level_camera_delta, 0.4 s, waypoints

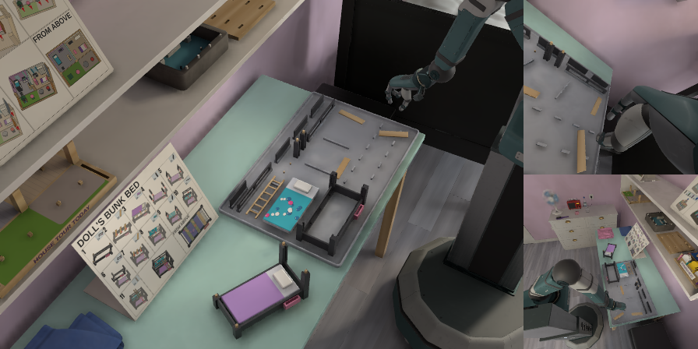R 432 1331 1483, -2 100 3, -69 -3 72, 17, tips 15 24 124, 15 69 125, 6 44 74. Base. Camera 1508, -1 75 66, 100 1 0

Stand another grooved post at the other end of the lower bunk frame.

R366514469495482502502t500499500i500501500m500500500 B500500500
